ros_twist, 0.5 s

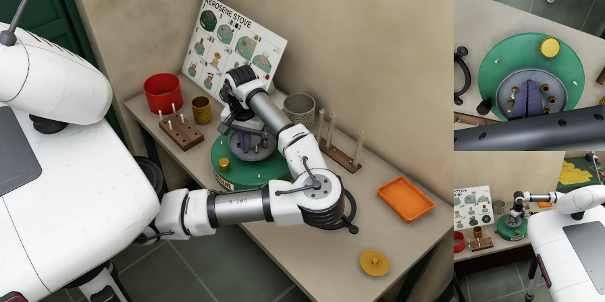R 595 132 922, 0 0 -100, -55 84 0, 1. Base. Camera 152 -546 1773, 34 59 -73, 82 -56 -8

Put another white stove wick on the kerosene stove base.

twist: {linear: {x: 0.000, y: 0.000, z: -0.001}, angular: {x: 0.00, y: 0.00, z: 0.00}}
gripper: {position: 0.017}
cmd_vel: {linear: {x: 0.000, y: 0.000}, angular: {z: 0.000}}
